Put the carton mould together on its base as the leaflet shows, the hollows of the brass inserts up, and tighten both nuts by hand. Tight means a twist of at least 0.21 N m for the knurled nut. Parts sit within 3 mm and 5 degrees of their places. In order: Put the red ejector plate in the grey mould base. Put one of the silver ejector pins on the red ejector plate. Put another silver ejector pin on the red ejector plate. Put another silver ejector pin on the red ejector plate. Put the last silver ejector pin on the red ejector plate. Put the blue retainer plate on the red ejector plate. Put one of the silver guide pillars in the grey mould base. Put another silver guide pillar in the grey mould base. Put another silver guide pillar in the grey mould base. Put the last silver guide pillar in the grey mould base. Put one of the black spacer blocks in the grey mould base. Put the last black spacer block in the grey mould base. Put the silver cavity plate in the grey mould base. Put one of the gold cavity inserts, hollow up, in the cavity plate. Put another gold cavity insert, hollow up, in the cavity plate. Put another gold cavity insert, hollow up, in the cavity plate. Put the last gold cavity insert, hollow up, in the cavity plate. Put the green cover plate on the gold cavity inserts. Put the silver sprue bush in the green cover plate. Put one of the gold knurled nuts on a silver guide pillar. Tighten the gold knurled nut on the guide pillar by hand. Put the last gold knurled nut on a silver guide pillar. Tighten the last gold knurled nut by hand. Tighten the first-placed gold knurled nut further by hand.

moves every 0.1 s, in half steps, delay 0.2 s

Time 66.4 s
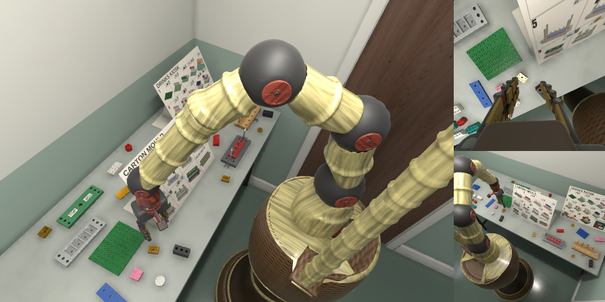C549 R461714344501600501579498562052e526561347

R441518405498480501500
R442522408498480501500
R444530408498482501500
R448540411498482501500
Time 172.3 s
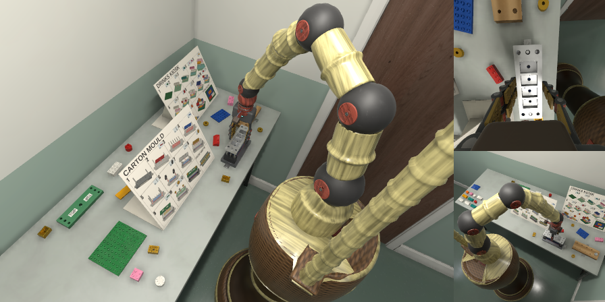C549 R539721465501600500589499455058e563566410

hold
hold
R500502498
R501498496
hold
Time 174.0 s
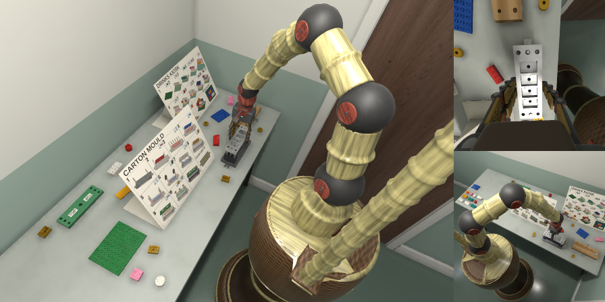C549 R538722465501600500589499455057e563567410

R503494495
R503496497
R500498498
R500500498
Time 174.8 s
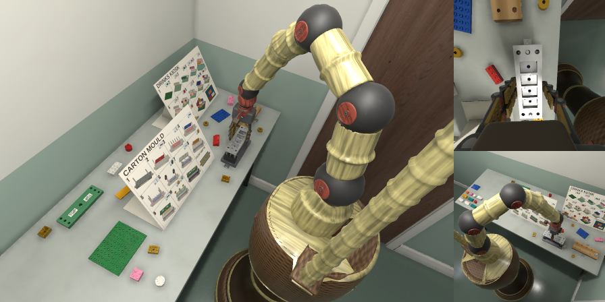C549 R539722465501600500589499455057e563567410

hold
R501506496
R501516496
R501516496
R500506498
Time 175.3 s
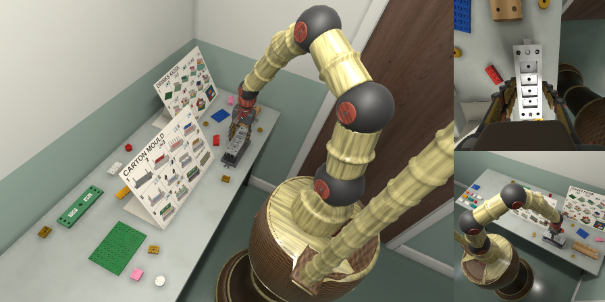C549 R539724465501600500589499455057e563568411

R500500498
R501500496
R501502496
R500504498
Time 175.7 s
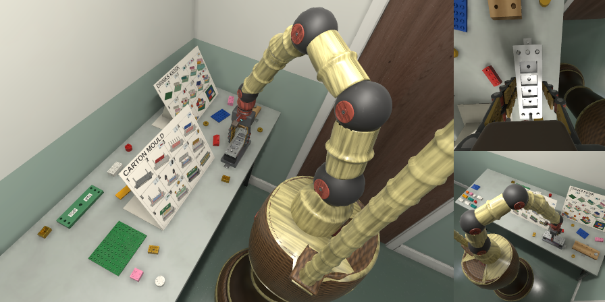C549 R538727465501600500589499455057e562570412

hold
hold
hold
R501494496
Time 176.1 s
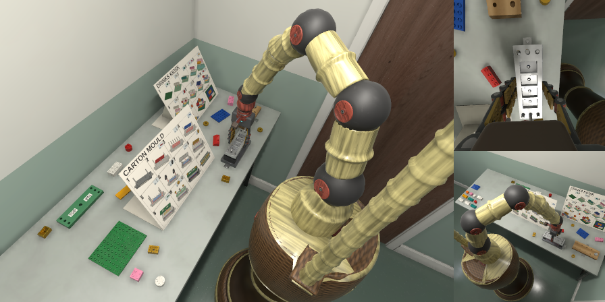C549 R538728465501600500589499455057e562571413

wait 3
R500504498
R500512498
R501512496
R500504498
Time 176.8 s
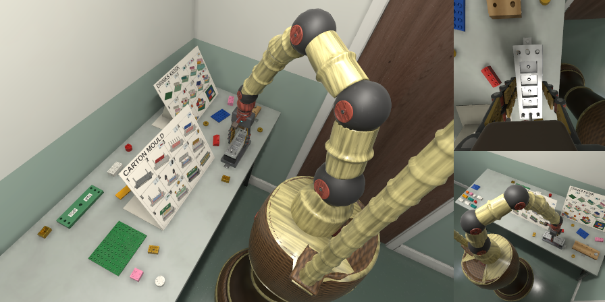C549 R539729465501600500589499455057e561572414

hold
hold
hold
R501498496500500500510
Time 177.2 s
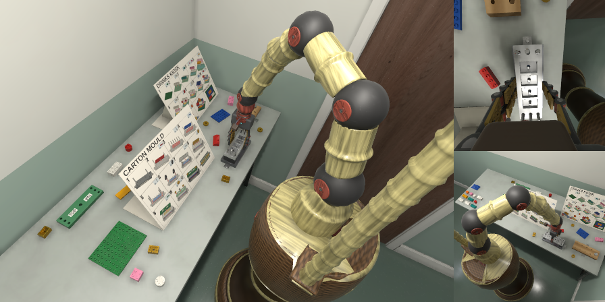C549 R539731465501600500589499455058e561573415

hold
hold
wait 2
R500498498
hold
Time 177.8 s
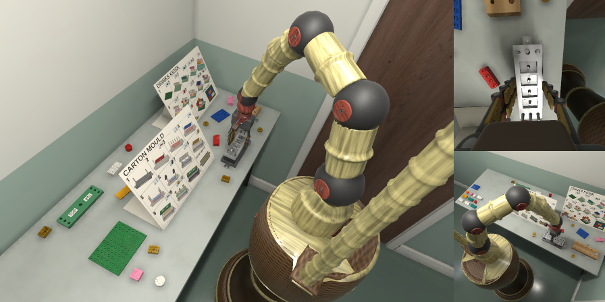C549 R539731465500600500589499455060e561573415

hold
hold
hold
R500472498
R499448496
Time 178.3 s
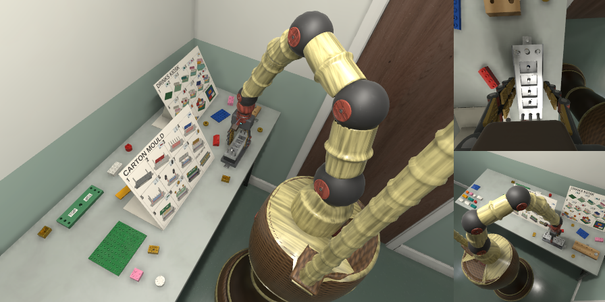C549 R539731465501600500589499455068e561573415

R494438482500498500500
R490444458498494500480
R477456433500490500500
R469470408500488500500
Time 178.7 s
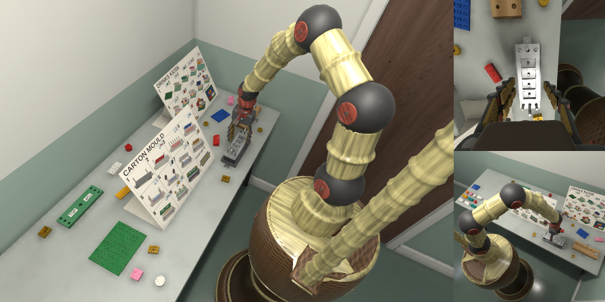C549 R538722463500600500590499456068e563567410

R467486393500486500500
R467498391498484500500
R469516393498484501500
R469534402498484501500
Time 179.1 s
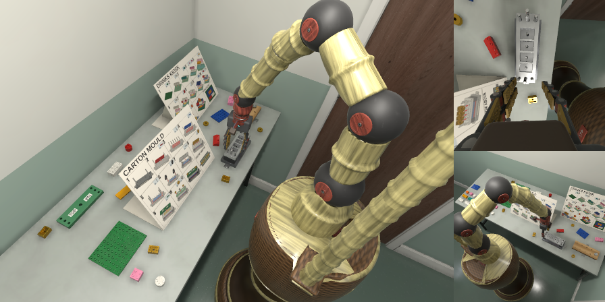C549 R531717443501600501594499465056e562560397

R476560422498486501500
R484576447500488502500
R493570469
R499550487
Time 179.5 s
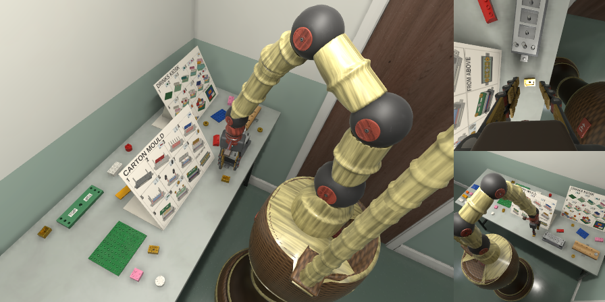C549 R525727425501600501597499475048e555561391

R503524497
hold
hold
R502496500500498500500
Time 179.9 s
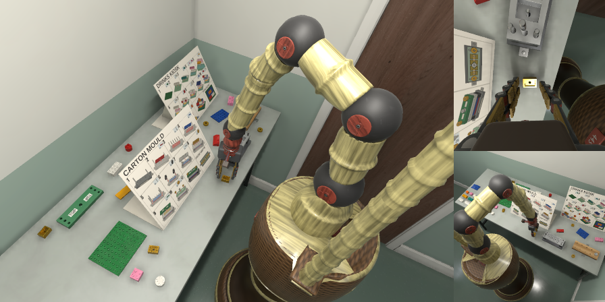C549 R525736422500600500597500477048e549569395

hold
R500498500
hold
hold
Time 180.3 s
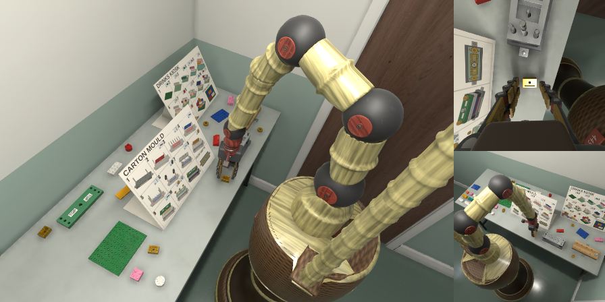C549 R525736422500600500597500478048e549569395

hold
R504498501
hold
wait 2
R502502500500504500500
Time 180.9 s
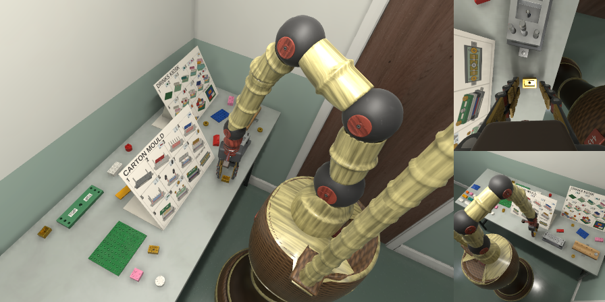C549 R525736422500600500597500478048e549569395

R504508501500508500500
R504516501
R502518500
R502512500
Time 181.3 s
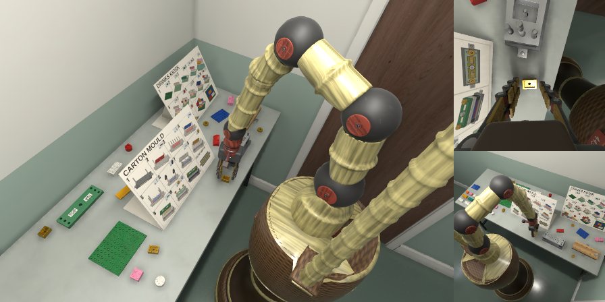C549 R525738423501600500597500474048e549570396

hold
hold
R503496497500500500460
R500498498500500500460
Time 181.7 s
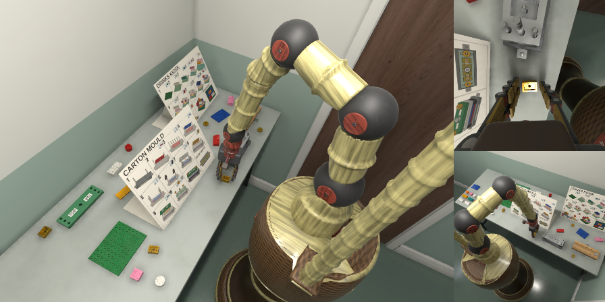C549 R525740423501600500597500474048e547572397

R500498500500500500460
hold
R502496499500500502460
R502496499500500502461
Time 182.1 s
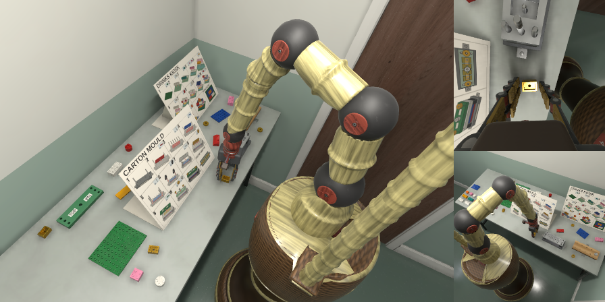C549 R525740423501600500597499474043e547572397

hold
hold
hold
hold
